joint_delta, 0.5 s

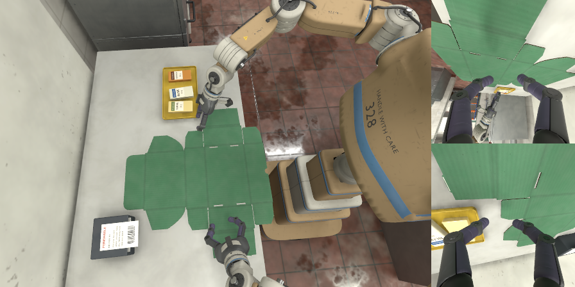R joints 94 22 -110 65 -52 4 49, 580 -200 63, 34 19 -92, 0 98 21, 42, tips 0 -34 145, 0 25 144. L joints 95 35 -113 71 -36 34 -22, 522 173 98, 12 -64 -76, 96 27 -7, 42, tips 0 34 146, 0 -25 145. Torso joints 552. Base. Camera 554 218 867, -4 -38 -93, -100 8 1

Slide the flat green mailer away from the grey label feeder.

R490498498495508497496514t500498501i500512502 L385530571441560445611514t500502501i500489502
